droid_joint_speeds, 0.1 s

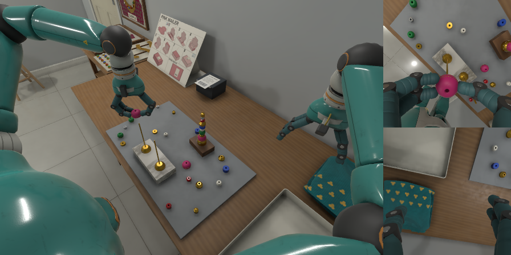R joints 117 71 -66 68 97 -107 -65, 595 -343 224, 0 1 -100, 0 100 1, 126, tips 0 -75 146, 12 74 147, -12 74 147. L joints 150 70 -100 116 -58 82 10, 419 137 213, 0 0 -100, 50 -86 0, 25, tips 0 22 129, 12 -19 131, -12 -20 130. Torso joints 386. Base. Camera 135 -301 642, 56 43 -71, 59 -80 -2

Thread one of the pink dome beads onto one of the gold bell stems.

[0.00, 0.01, 0.00, 0.01, 0.00, 0.00, 0.00, 0.00, 0.000, 0.000, 0.000, 0.000, 0.000, 0.000, 0.000, 0.000, 0.000, -0.14, -0.04, -0.04, 0.12, -0.16, -0.17, 0.11, 0.92, 0.000, 0.000, 0.000, 0.000, 0.000, 0.000, 0.000, 0.000, 0.000, 0.000, 0.000, 0.000, 0.00]
